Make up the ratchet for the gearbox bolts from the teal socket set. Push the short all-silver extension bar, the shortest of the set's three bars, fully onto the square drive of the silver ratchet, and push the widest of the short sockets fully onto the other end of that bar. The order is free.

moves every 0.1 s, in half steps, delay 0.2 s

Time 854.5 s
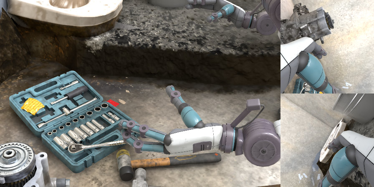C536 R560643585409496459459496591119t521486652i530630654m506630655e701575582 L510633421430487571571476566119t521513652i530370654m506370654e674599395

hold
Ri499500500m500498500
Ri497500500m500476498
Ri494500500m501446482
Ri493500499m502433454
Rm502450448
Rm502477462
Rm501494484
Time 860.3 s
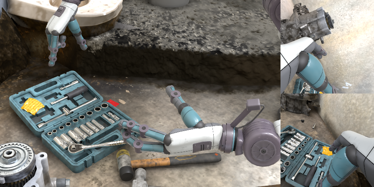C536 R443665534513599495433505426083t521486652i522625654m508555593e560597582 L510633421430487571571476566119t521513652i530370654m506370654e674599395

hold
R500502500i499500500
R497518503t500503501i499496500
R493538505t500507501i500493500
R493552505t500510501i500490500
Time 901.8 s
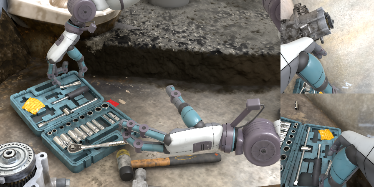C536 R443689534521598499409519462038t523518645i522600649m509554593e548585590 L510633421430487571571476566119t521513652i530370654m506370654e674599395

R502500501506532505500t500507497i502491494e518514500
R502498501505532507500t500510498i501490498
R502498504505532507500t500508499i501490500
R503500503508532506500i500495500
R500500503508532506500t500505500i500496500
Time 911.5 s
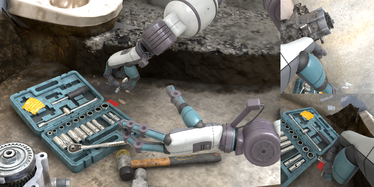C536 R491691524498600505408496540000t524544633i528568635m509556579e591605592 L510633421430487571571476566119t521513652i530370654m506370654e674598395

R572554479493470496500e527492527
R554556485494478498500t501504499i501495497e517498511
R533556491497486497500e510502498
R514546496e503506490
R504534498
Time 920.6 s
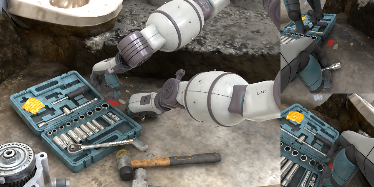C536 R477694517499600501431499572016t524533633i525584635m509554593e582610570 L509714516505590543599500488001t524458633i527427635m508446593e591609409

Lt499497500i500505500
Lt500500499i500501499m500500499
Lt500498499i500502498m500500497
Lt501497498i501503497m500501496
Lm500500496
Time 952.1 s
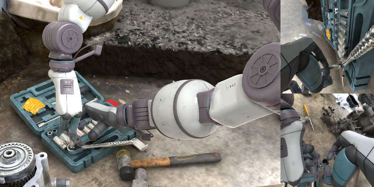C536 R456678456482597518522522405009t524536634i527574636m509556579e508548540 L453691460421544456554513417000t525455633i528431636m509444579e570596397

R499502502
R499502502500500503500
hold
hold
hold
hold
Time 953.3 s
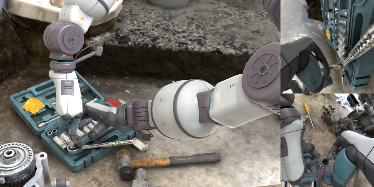C536 R456679456481596519522523405009t524536634i527574636m509556579e508548540 L453691460421544456554513417000t525455633i528431636m509444579e570596397

R497502503
R497500503 Li500505498
R495500503498502496500 Lt501494497i501506498
R493500505495502493500 Lt501493496i501507497
R493502505495500491500 Lt501496498i501504498
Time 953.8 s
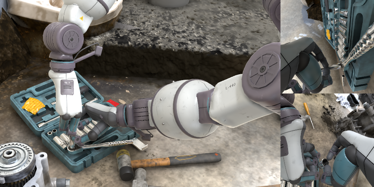C536 R455678457481596519522523405009t524536634i527574636m509556579e508548540 L453691460421544456554513417000t525455633i527431636m509444579e570596397

R495502503493500489500
R495502503492500488500 Lt501495497i501505497
R495502503492500488500 Lt500496498
R495502503493502489500 Lt501495497
R496502505493502489500 Lt501494497i501507497
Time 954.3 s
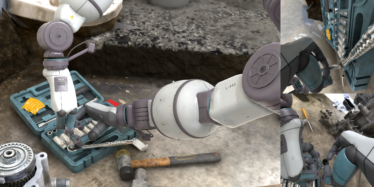C536 R454679457491599512523514404009t524536634i527574636m509556579e511554541 L453691460421544456554513417000t525455633i528431636m509444579e570596397

R495502503493500489500 Lt501493496i501507496
R496502502493500489500 Lt500492496i501508496
R499502502496500492500 Lt501491496i502509495
Lt501492496
R500500500 Lt501495497i501506497
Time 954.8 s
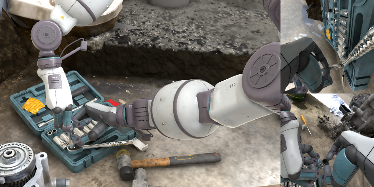C536 R454679458501600506523505403009t524536634i527574636m509556579e514559537 L453691460421544456554513417000t525454633i527431636m509444579e570596397

Lt500496498i500505497
hold
R500502500498500499500
R499504502498500496500
R500506500498502496500
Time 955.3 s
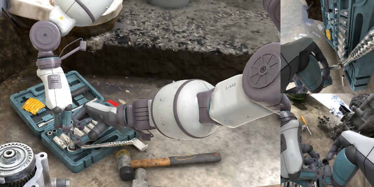C536 R454679458501600506523505403009t524536634i527574636m509556579e515560536 L453691460421544456554513417000t525455633i527432636m509444579e570596397

hold
R499502502498500499500
hold
hold
R500500500
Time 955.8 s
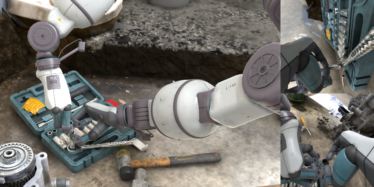C536 R454680458504600504523503403009t524536634i527574636m509556579e516562533 L453691460421544456554513417000t525455633i527432636m509444579e570596397

hold
R500502500
hold
R500502500
hold
hold
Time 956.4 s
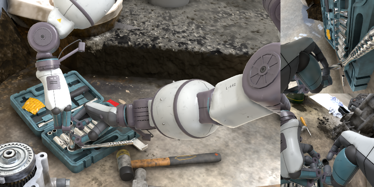C536 R454680458504600504523503403009t524536634i527574636m509556579e517562532 L453691460421544456554513417000t525455633i527432636m509444579e570596397

R500502500
hold
R500504500 Lt501494498i501506497
Lt501493497i502507496
R502502501 Lt501492496i502508495
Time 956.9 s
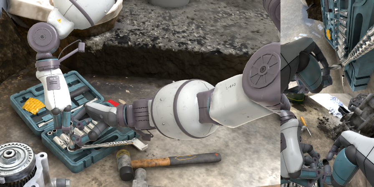C536 R453680458504600504523503403009t524536634i527574636m509556579e517562532 L453691460421544456554513417000t525455633i527432636m509444579e570596397

Li502509495
Li501508495
Rt500506497i501493497 Lt500491496i501509495
Rt500502499i500498499 Lt500491495i501510494
R500500500t500499500i500501500
Lt501491495
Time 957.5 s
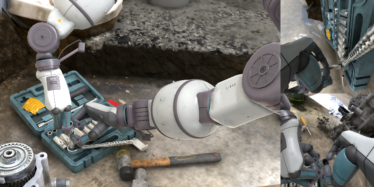C536 R453681458504600504523503403008t524536634i527574636m509556579e517562532 L453691460421544456554513417000t525455633i527432636m509444579e570596397

R500498500t500498500i500501500
R500492500t500498500i500502500 Lt501494497i502507496
R500486500t500498500i500503500 L498500499501500498500i501506497
R500476500t500499500 Lt500496498i501505497
R500470500t500502500i499503500m500499504 L500500500501500496500
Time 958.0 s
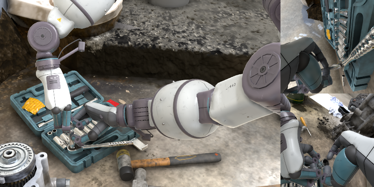C536 R453679458504600504523503403012t524534633i527576636m509556579e516562533 L453691460421544456554513417000t525455633i528432636m509444579e570596397

R498466499t500503500m500498509 L500500500
R500468497m500498509 L497500500
R500480500t500502500m500500508
Rm500500505
Ri500500499m500500504
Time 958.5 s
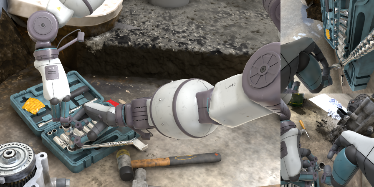C536 R453672458504600504523503403010t524536634i526579636m509554588e512556541 L453691460422546457554513417000t525455633i527432636m509444579e570596396

Rm500500502
Rt501501500i500501500
Rt516508502i499511504m499501507
Rt544527499i500545511m498513538
Rt557548486i502572501m496565562
Rt546564468i506577485m498619537
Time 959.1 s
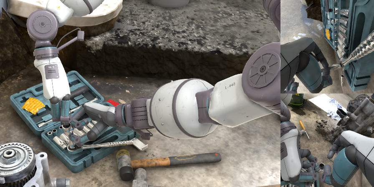C536 R453671458504600504523503403009t527538634i526582636m509554594e512556541 L453691460422546457554513417000t525455633i527432636m509444579e570596396

Rt512567458i510550479m500621495
Rt486550467i510522485
Rt486525482i507510491m501515490
Rt493503499i499493508m500491507
Rt499481512i490456529m499443525
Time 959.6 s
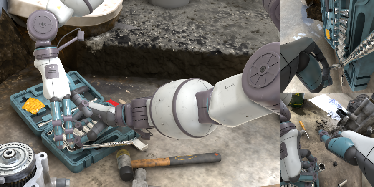C536 R453671458504600504523503403036t583619596i534670627m506682633e512556541 L453691460422546457554513417000t525455633i527432636m509444579e570596396

Rt489463517i488413534m500393500
Rt472449511i493402519m502391461
Rt460446496i499434503m503428442
Rt469463495i501470496
Rt484480494i500491498m501495485
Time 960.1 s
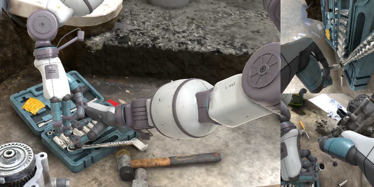C536 R453671458504600504523503403000t562594608i524596659m506578639e512556541 L453691460422546457554513417000t525455633i527432636m509444579e570596396

Rt493495495m500499493
Rt498497497i500497499m500500495
R499504504494500498500
R497510510487500497500t498499499i500498499
R496514515483500496500i501495499
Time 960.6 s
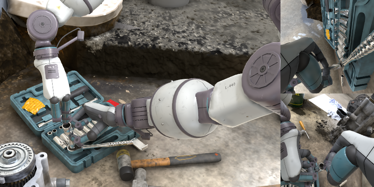C536 R453671458504600504523503403000t532556601i525565655m508555594e512556541 L453691460422546457554513417000t525455633i527432636m509444579e570596396

R497514513484502495500i501497499
R498514509490502497500
R502518504496500499500
Ri500498499
R501504498i500497499
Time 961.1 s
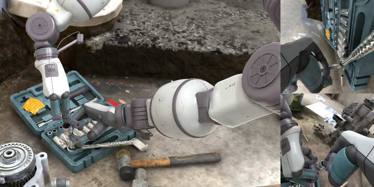C536 R453674460508599491522490403000t530555600i526560653m508554593e516562541 L453691460422546457554513417000t525455633i527432636m509444579e570596396

Ri500499500
Ri500498500
Ri500501501
R499502502i500499500
R499506502i500501500
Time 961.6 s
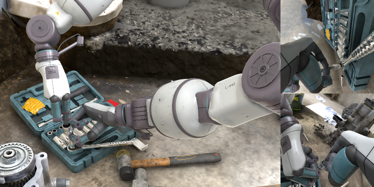C536 R453676460508599491522489403000t530555600i526558653m508554593e517563539 L453691460422546457554513417000t525455633i527432636m509444579e570596396

R500508500
R500508500
R500508500i499502501
R500506500i500500501
Ri499502501
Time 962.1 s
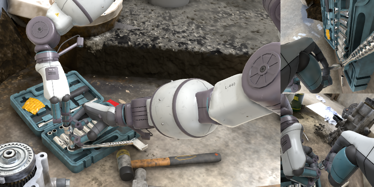C536 R453677460508599491522489403000t530555600i526560653m508554593e517564537 L453691460422546457554513417000t525455633i527432636m509444579e570596397

Ri500498499
Ri500497499
hold
Ri500499500
R500502500i500497499
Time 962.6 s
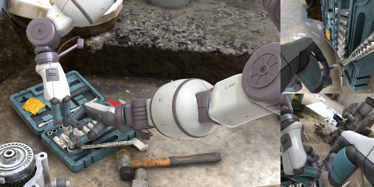C536 R453678460508599491522489403000t530555600i526561654m508554593e518564536 L453691460422546457554513417000t525455633i527432636m509444579e570596396

R500506500
R502506501
R502506501i501497499
hold
R500502500i501497499 Lt500495498i501506497
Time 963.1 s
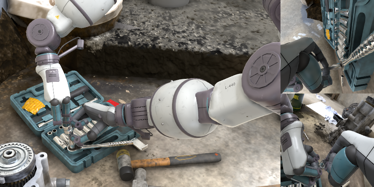C536 R453678460508599491522489403000t530555600i526561654m508554593e518565535 L453691460422546457554513417000t525455633i527432636m509444579e570596397

Ri500497499 Lt500496498i501505497
Li501506497
Li501505497
R500504500 Lt500495498i501506497
R500506500 Lt500494498i501507496
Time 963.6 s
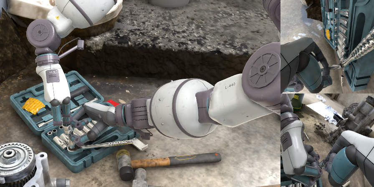C536 R453679460508599491522489403000t530554600i526560654m508554593e518565535 L453691460422546457554513417000t524455633i527431636m509444579e570596397

R502506501 Lt501493497i502508495
R502506501 Lt501492497i502509495
Lt501492496i502510494
R500504500 Lt501491496
hold
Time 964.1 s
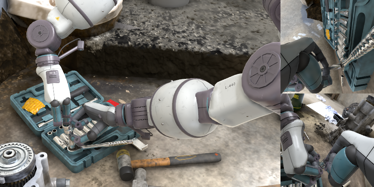C536 R453680460508599491522489403000t530554600i526559654m508554593e519565533 L453691460422546457554513417000t525455633i528431636m509444579e570596397

hold
R501506498
R503508497i500498499
R503510497
R503512500
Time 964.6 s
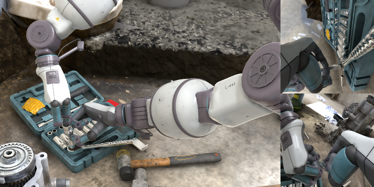C536 R453680460508599491522489403000t530554600i526559654m508554593e519566532 L453691460422546457554513417000t524454633i527431636m509444579e570596397

hold
hold
R503512503i500501500
R503516503
R503518503
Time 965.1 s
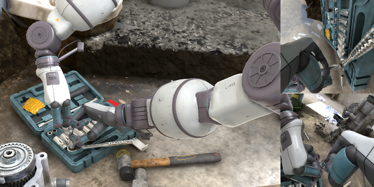C536 R453680459508599490522489403000t530554600i526558653m508554593e519566531 L453691460422546457554513417000t525454633i527431636m509444579e570596397

R505518504i499502501
hold
R505518504
hold
Ri499502501
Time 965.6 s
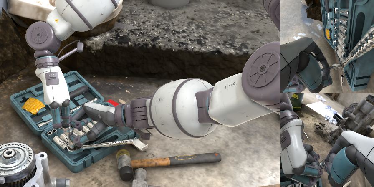C536 R453680459508599490522489403000t530554600i526558653m508554593e520566529 L453691460422546457554513417000t525454633i527431636m509444579e570596397

R506518505
R506522505
R506524505
R508526506i499500500
R509528508502500501500i499501500
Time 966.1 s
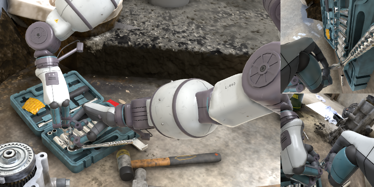C536 R453680459508599490522488403000t530555600i526560654m508554593e520566527 L453691460422546456554513417000t525454633i527431636m509444579e570596397

Ri499500500
R508528506i499502500
hold
hold
hold
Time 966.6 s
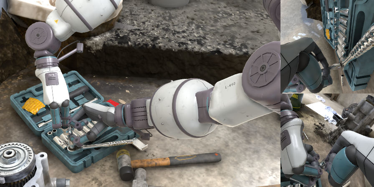C536 R452681459508599489522488403000t530554600i526559653m508554593e521567525 L453691460422546456554513417000t525454634i527431636m509444579e570596397

R511526509497500500500i499504501 L502500501501500498500
R512528510496500499500e518516468 L502502501503500497500
R511528509496500499500i499505502e519514464 L500502500
R513528506e514512480 L501504498501500496500
Ri499505502e510510498 L500504500
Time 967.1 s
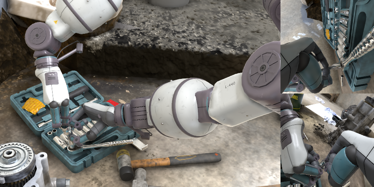C536 R452681459508599487522485404000t529553600i526557653m508554593e522567522 L453691460423547457554513417000t525454634i527431636m509444579e570596397

R512528507
hold
Ri499504501 Lt499495497i502508495
R513528506 Lt499496498i502507496m500500499
R515530507
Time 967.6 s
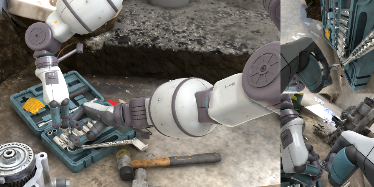C536 R452681459508599486522485404000t530554600i526559653m508554593e523567519 L453691460424548457554512417000t525454634i527431636m509444579e570595396

Re511512496 Lt499495497i501508495
R516532505 Lt499497498i501506496
Lt499496498i501507496
Ri499506502 Lt499495497i501508495m500500501
R515532507 Lt500494497
Lt500492496i502510494
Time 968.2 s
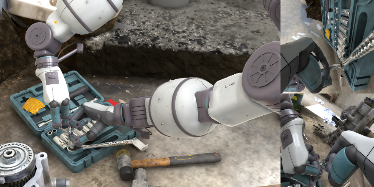C536 R452681459508599486522485404000t530554600i526559653m508554593e523567518 L453691460423548457554512417000t524455633i528432636m509444578e570595396

Li502511494
R515532507
Ri499504501 Lt501491496
Lt501492496i502509494
Lt501491496i502510494
Ri499502501 Li502510493
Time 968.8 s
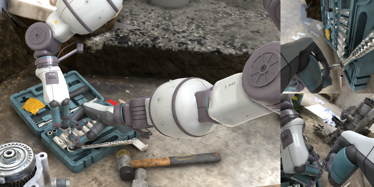C536 R452681459508599486522484404000t530555600i526560654m508554593e523567518 L453691460423548457554512417000t524455633i527432636m509444579e570595396

Ri499502501
R515534507
R515536507i499503501
R516536508i499502501e514514493
R515536510503500500500i499501500e514514493
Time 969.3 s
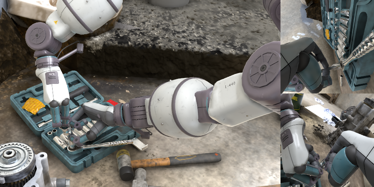C536 R452681459508599486522484404000t530555600i526560654m508554593e523567519 L453691460423548457554512417000t524455633i527432636m509444579e570595396

Ri499502501e511512499
R516536508i500501500e509512505
Re509512505
Ri499502501
Ri499504501
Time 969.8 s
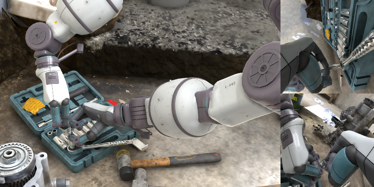C536 R452681459508599485522484404000t530555600i526560654m508554593e523567517 L453691460423548457554512417000t524455633i527432636m509444579e570596396

hold
hold
Ri499504501
Ri499505501
hold
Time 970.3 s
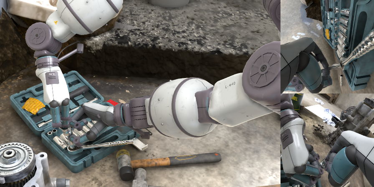C536 R452681459508599485522484404000t530555600i525562654m508554593e523567517 L453691460424548457554512417000t524455633i527432636m509444579e570595396

Ri499505502
Ri500496499
R515534507e507512511
R512528504i501496499e493508553
R513518506507500501500i500497499e480502594
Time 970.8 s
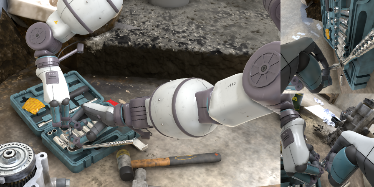C536 R452681459508599485522483404000t530555600i525564655m508554593e523567517 L453691460423548457554512417000t524455634i527432636m509444579e570595396

R514510509507502504500i500501500e480494597
R513506503505508504500i500499499e485492581 Lt501492496i502509494
R510502500505514504500i500500499 Lt501491496i502510494
R507498501505520504500i499502500
R506496499505526504500
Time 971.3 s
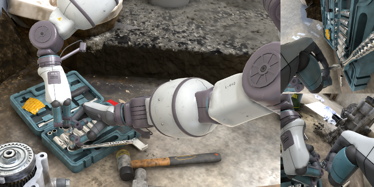C536 R453680460506599489519488403000t530555600i525562654m508554593e518565538 L453691460424548457554512417000t524456633i527432636m509444579e570595396

R505496497502528504500i501493498
R505496497502528504500i502490497
R504498498503526503500i502489496
R503500500503516503500i501495498 L498504496500500500500
R503500500i501494498
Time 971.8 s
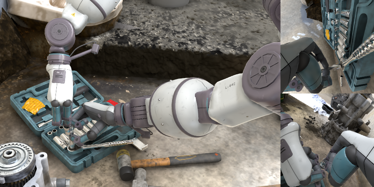C536 R454679460500600492497492400000t530555600i526560653m508554593e515561554 L453691460423548457554512417000t524456633i527433635m509444579e570595396

Ri501494498
Ri501493497
R501500498497500500500i501491496
R500504500490500500500 L497504495
R497506503486500499500
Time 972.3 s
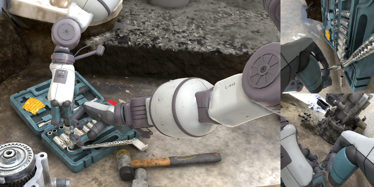C536 R454679460499600494490494401000t530555600i527556652m508554593e514558556 L453691461423548457554512417000t524456633i527432636m509444579e570595396

R497510503488500498500i501493497
R497512500i501494497
R497512500
R499514502 L499504494
R502516504
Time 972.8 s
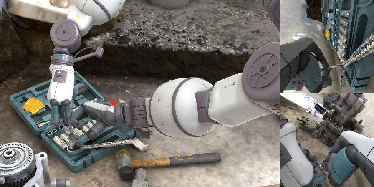C536 R453680459499599486490486402000t530555600i527552651m508554593e518565557 L453691461423548457554512417000t523455633i527432636m509444579e570595396

R503520505502500501500
hold
hold
R503520505
hold
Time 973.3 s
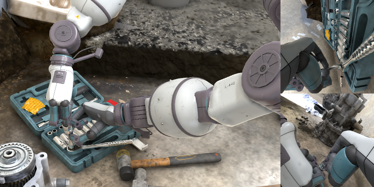C536 R453680459499599485490485402000t530555600i527551650m508554593e518565556 L453691461423548457554512417000t523455633i527432636m509444579e570595396

Ri501497498
R505520504
R505520504500500500500
R505520504497500500500i500497499
R506520505494500501500i500496499
Ri500496498
hold
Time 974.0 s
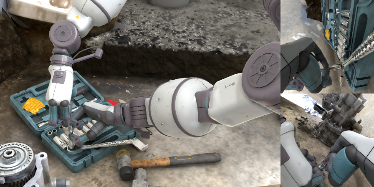C536 R453680459499599484489484402000t530555600i528550649m508554593e519566556 L453691460423548457554512417000t524455633i527432636m509444579e570595396

Ri500497498
hold
R503520505
R505522504
R505524504
